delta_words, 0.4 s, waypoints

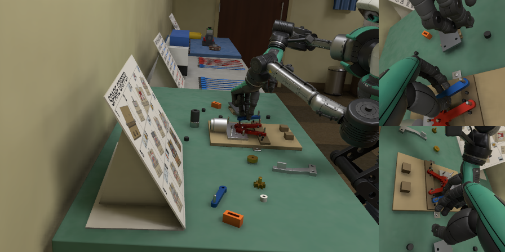R 303 315 1288, 0 100 1, -50 1 -87, 22, tips 15 29 124, 24 65 125, 6 65 125, -10 41 66, -22 39 60. L 216 395 1209, 2 100 -2, 32 -3 -95, 9, tips 14 -32 124, 24 -57 125, 7 -57 125, -10 -42 56, -22 -42 51. Base. Camera 446, 2 35 94, 100 -5 0

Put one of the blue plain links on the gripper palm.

R right 0 tipaway 0 open 1t500499500i499500500m500500500r500500500l500500500 L right 2 down 1 near 1 close 9t500488497i499504499m499505497r500500500l500500500 B500500500
